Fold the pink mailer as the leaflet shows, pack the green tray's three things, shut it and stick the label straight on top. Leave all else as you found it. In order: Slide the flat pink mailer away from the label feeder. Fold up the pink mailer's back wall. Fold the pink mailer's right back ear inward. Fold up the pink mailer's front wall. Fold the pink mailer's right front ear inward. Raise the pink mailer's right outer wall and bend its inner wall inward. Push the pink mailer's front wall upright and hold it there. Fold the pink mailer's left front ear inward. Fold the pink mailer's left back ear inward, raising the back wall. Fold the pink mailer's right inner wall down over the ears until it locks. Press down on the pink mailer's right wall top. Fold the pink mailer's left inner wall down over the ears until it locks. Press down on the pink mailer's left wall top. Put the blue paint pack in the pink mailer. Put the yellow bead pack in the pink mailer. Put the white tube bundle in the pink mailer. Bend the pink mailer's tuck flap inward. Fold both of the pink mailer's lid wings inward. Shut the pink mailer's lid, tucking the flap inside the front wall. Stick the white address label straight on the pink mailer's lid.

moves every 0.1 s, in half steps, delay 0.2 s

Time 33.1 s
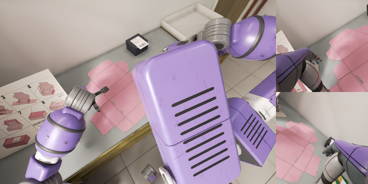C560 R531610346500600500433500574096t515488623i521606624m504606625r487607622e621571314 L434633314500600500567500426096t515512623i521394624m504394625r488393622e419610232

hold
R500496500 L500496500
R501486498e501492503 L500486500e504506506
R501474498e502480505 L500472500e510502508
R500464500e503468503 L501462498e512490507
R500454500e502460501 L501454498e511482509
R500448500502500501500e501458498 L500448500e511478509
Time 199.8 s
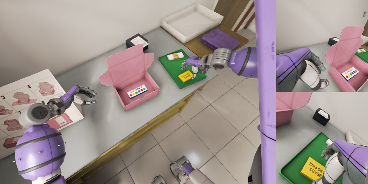C560 R564653366500600500450500587068t515505624i521588625m504588625r488589621e639585307 L439625315563577514522500402024t515473624i521434626m504434626r487434622e439609218

R500512500
hold
Rt500504500i500497500m500497500r500497500
Rt500506500i500495500m500495500r500495500
Ri500495500r500495500
Rt500506500i500495500m500495500r500495500
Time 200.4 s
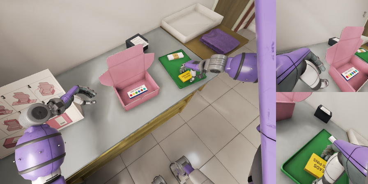C560 R565658366500600501450500587067t515506624i521588625m504588625r488588621e638589306 L439625315563577514522500402024t515473624i521434626m504434626r487434622e439609218

Rt500505500i500495500m500495500r500495500
Rt500505500i500495500m500495500r500495500
Rt500505500i500495500m500495500r500495500
Rt500505500i500495500m500495500r500495500
Rt500499500i500495500m500501500r500495500
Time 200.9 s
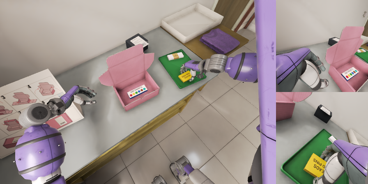C560 R565658366500600501451500587054t515511624i521581625m504580625r488580621e638589306 L439625315563577514522500402024t515473624i521434626m504434626r487434622e439609218

Ri500495500m500501500r500501500
Ri500495500
Rt500501500i500498500
Rt500507500i500497500m500498500r500499500
Rt501513499i500494499m500497499
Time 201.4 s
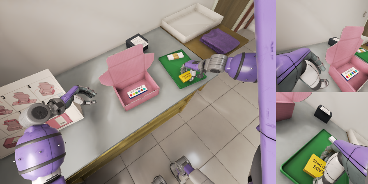C560 R565658367500600501451499587053t515510624i521577626m504579625r488577622e638589306 L439625315563577514522500402024t515473624i521434626m504434626r487434622e439609218

Rt501517498i500492498m500496499r500498500
Ri500491498r500498500
Ri499490499m500495500
Rr500498500
hold
R501498498
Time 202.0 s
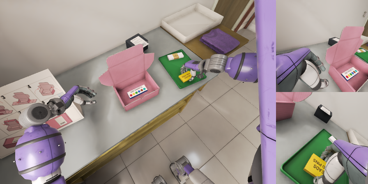C560 R565658366500600501450500587048t515513624i521576625m504577625r488577622e638589306 L439625315563577514522500402024t515473624i521434626m504434626r487434622e439609218

R497470495
R490440491
R471438492500498500500
R450452495500496500500e477514519
R434464501500494500500e460534527
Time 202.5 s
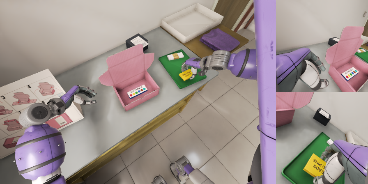C560 R563650365500600501450500587048t515513624i521576626m504576626r487576622e639586307 L439625315563577514522500402024t515473624i521434626m504434626r487434622e439609218

R425466503e449542530
R418470499500496500500
R416472499500494500500
R417476495
R419480487500496500500
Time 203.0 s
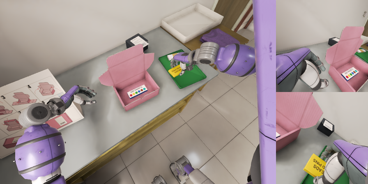C560 R544641365500600500447500585048t515513624i521576626m504576626r487576622e628594313 L439625315563577514522500402024t515473624i521434626m504434626r487434622e439609218

R422490476500496500500
R423496463500494500500t500515498i500490498r500498500
R424500458502494501500
R422500457502494501500
R420500457500496500500
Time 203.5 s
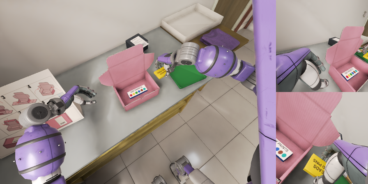C560 R522637359500600500443500582048t515513624i521576625m504576626r487576622e610603319 L439625315563577514522500402024t515473624i521434626m504434626r487434622e439609218

R421500455500496500500e428514506
R421502455500494500500e429510504
R418502456
R414516457500498500500
R415524460
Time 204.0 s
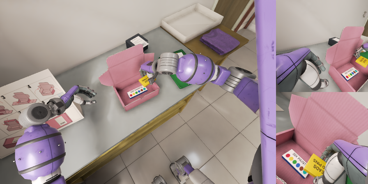C560 R501638347501600501439500579048t515513624i521576625m504576626r487576622e591608321 L439625315563577514522500402024t515473624i521434626m504434626r487434622e439609218

R445520473
hold
hold
hold
hold
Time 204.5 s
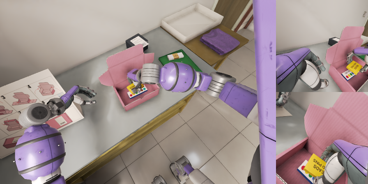C560 R487641340501600501439500579048t515513624i521576625m504576626r487576622e575612319 L439625315563577514522500402024t515473624i521434626m504434626r487434622e439609218

hold
R502540499500498500500
R503578497
R503574497t499515499i500491499m501496499r500497499e514522485
R501546498t499512499i500493499m500497499r500498499
R500518500t500504500i500498500m500499500r500499500
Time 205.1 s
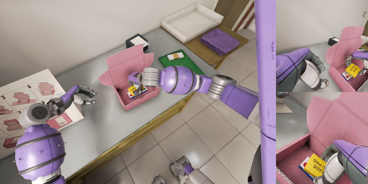C560 R487649340501600501438500579048t515513624i521576625m504576626r487576622e577615317 L439625315563577514522500402024t515473624i521434626m504434626r487434622e439609218

Rt501500500i500501500m500501500r500501500
Rt501499500i500502500m500502500r500502500
Rt500499500i500502500m500502500r500503500
Rt500498500i500502500m500503500r500503500
Rt500496500i500504500m500504500r500504500
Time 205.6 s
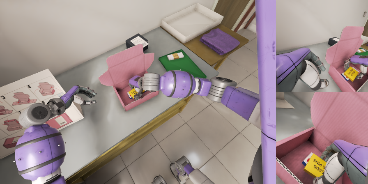C560 R487655340501600501438500579052t515511624i521578625m504578625r487577622e577616316 L439625315563577514522500402024t515473624i521434626m504434626r487434622e439609218

R500500500m500504500r500504500
Rt500500499i500504500m500504500r500504500
Rt500502500i500502500m500502500
hold
hold
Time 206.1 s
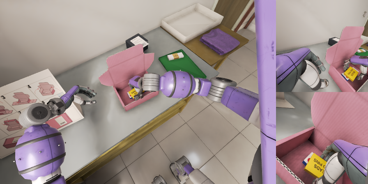C560 R487655340501600501438500579060t515508624i521582625m504583625r487583622e577616316 L439625315563577514522500402024t515473624i521434626m504434626r487434622e439609218

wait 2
R500474500
R500448500
R500440500
R507444504t500503500i500498500m500498500r500498500
R541448519500504500500t500505500
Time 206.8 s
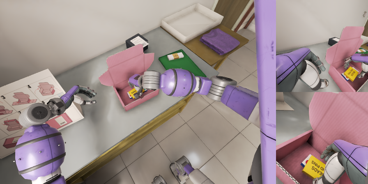C560 R487650340500600501438500579059t515510624i521583625m504584625r487584622e577615317 L439625315563577514522500402024t515473624i521434626m504434626r487434622e439609218

R573458536498510499500t500502500
R590476544498512499500t500505500i500497500m500498500e575480513
R585490545500512500500t500499500i500499500m500499500e577480507
R581496546500512500500
R577500545500512500500i500501500
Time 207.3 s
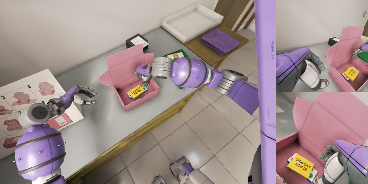C560 R500638346500600500443500582053t515513624i521581625m504582625r487582622e587610320 L439625315563577514522500402024t515473624i521434626m504434626r487434622e439609218

R577500545500510500500
R579500545500510500500
R577498545500512500500
R573500544500512500500
R572502550498512499500
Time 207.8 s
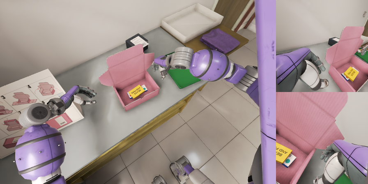C560 R522638358500600500451500587054t515512624i521581625m504581625r487582622e606605319 L439625315563577514522500402024t515473624i521434626m504434626r487434622e439609218

R567502554500512500500e540474496
R560504563500512500500e527476499
R554508572500512500500
R547510582500512500500
R543514590501512498500
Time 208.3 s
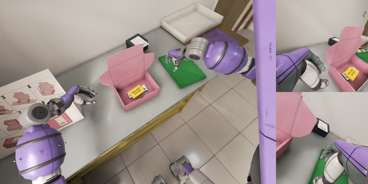C560 R540638372500600500462500592054t515512624i521581625m504581625r487582622e618599317 L439625315563577514522500402024t515473624i521434626m504434626r487434622e439610218

R537512596502512501500
R532514599502512501500
R530516607502512501500
R525516602502512499500
R515510564
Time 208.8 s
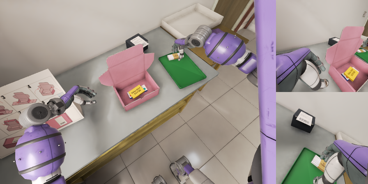C560 R551642396500600499472501596054t515512624i521581625m504581625r487582622e612599320 L439625315563577514522500402024t515473624i521434626m504434626r487434622e439609218

hold
R499500502
hold
R498506499
R498534493500502500500
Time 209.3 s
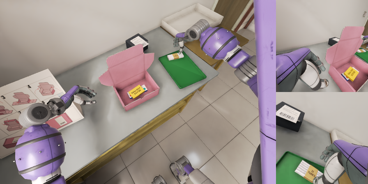C560 R555644410500600500477500597054t515512624i521581625m504581625r487582622e602598324 L439625315563577514522500402024t515473624i521434626m504434626r487434622e439609218

R497560487
R499560489
R499540496
R501522498
R502512494
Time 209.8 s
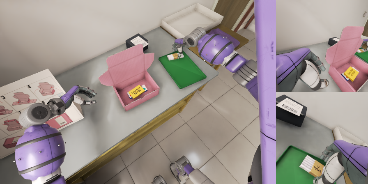C560 R555654408500600500478500597054t515512624i521581625m504581625r487582622e602602322 L439625315563577514522500402024t515473624i521434626m504434626r487434622e439609218

R501512496
R501514498
R500512500
hold
hold
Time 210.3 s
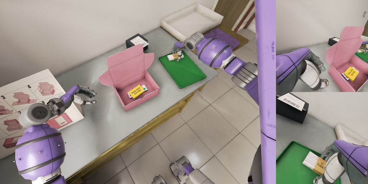C560 R555658407500600500478500597054t515512624i521581625m504581625r487582622e602604321 L439625315563577514522500402024t515473624i521434626m504434626r487434622e439609218

Rt500503500i500497500m500497500r500497500
Rt500505500i500495500m500495500r500495500
Rr500495500
Rt500505500i500495500m500495500r500495500
Rt500505500i500495500m500495500r500495500
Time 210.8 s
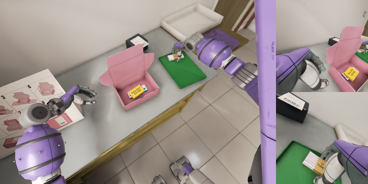C560 R555658407500600500478500597049t515514624i521578626m504577625r487578622e602604321 L439625315563577514522500402024t515473624i521434626m504434626r487434622e439609218

Ri500495500m500495500r500495500
Rt500505500i500494500m500495500r500495500
Rt500505500i500494500m500495500r500495500
Rt499500500i500497500m501500500r500495500
Rt500506499i500497499m500499499r500495500
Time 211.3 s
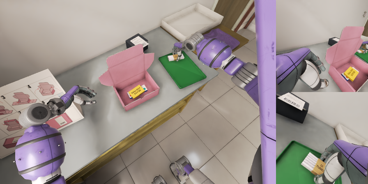C560 R555658407500600500478500597039t515517625i521572626m504571626r487571622e602604321 L439625315563577514522500402024t515473624i521434626m504434626r487434622e439609218

Rt500513498i500495499m500498499r500499500
Rt501518497i500493498m500496499r500498499
Rt501517497
Ri500491498m500495499
R500502500t500516497
hold
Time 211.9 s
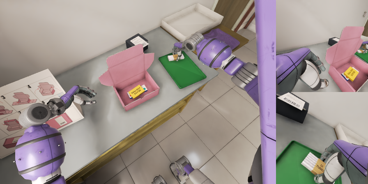C560 R555658407500600500478500597036t516519624i521570625m504569625r487568621e602604321 L439625315563577514522500402024t515473624i521434626m504434626r487434622e439609218

hold
R497468495e515486504
R493438488e526476505
R490436475500496500500
R484452459499490502500
R477464438500486500500
R471468422500486500500
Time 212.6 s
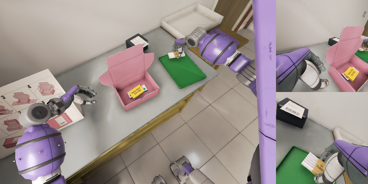C560 R553649405500600500477500597036t516519624i521570625m504569625r487568621e606601322 L439625315563577514522500402024t515473624i521434626m504434626r487434622e439609218

R464472406498486499500
R458476398498486499500
R452480399498486499500
R446484404498486501500
R439490416498486501500e487508503
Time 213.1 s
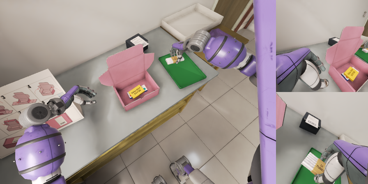C560 R545640383500600501465499594036t516519624i521570625m504569625r487568621e616600318 L439625315563577514522500402024t515473624i521434626m504434626r487434622e439609218

R434494429498486499500
R430496445498486499500
R426500452498486499500
R423500455500486500500
R423500455500486500500
